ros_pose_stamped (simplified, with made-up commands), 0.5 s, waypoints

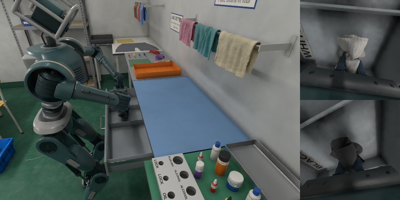R 334 166 715, 4 31 -95, -99 16 1, 20. L 338 370 714, 3 17 -98, -99 16 -1, 22. Base. Camera 305 -917 1472, 18 84 -52, 98 -21 0
right_pose: {position: {x: 0.3342, y: 0.1662, z: 0.7148}, orientation: {x: -0.638, y: 0.753, z: 0.105, w: 0.119}}
right_gripper: {position: 0.0199}
left_pose: {position: {x: 0.3375, y: 0.3704, z: 0.7135}, orientation: {x: -0.647, y: 0.758, z: 0.055, w: 0.069}}
left_gripper: {position: 0.0225}
base: {forward: 0.0000, left: 0.0000, turn_left: 0.000}

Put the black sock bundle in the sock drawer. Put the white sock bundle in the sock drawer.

right_pose: {position: {x: 0.3340, y: 0.1663, z: 0.7068}, orientation: {x: -0.638, y: 0.753, z: 0.105, w: 0.119}}
right_gripper: {position: 0.0187}
left_pose: {position: {x: 0.3377, y: 0.3705, z: 0.7056}, orientation: {x: -0.650, y: 0.755, z: 0.055, w: 0.069}}
left_gripper: {position: 0.0219}
base: {forward: 0.0001, left: 0.0003, turn_left: 0.000}
